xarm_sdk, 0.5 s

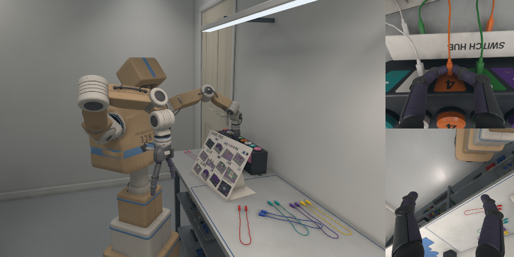R 338 -319 270, 0 0 -100, 0 100 0, 126, tips 0 -74 146, 0 74 147. L 373 609 104, 0 -1 -100, -64 77 -1, 4, tips 0 11 143, 0 -10 144. Base. Camera 777 -1081 699, -38 89 -25, 92 39 0
right.set_servo_cartesian([338.1, -319.5, 269.7, 180.0, -0.2, 180.0])
right.set_gripper_position(850)
right.move_thumb(0.0, -74.4, 146.1)
right.move_index(0.0, 73.7, 146.7)
left.set_servo_cartesian([373.3, 609.0, 104.5, -179.7, -0.3, -139.9])
left.set_gripper_position(27)
left.move_thumb(0.0, 10.8, 143.3)
left.move_index(0.0, -9.9, 143.7)
base.move(0.0, 0.0, 0.0)

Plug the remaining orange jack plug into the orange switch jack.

right.set_servo_cartesian([337.9, -318.6, 270.2, 180.0, -0.1, 180.0])
right.move_index(0.0, 73.6, 146.8)
left.set_servo_cartesian([344.0, 614.3, 147.0, -180.0, -0.1, -135.9])
left.set_gripper_position(63)
left.move_thumb(0.0, 13.3, 144.3)
left.move_index(0.0, -12.7, 143.9)
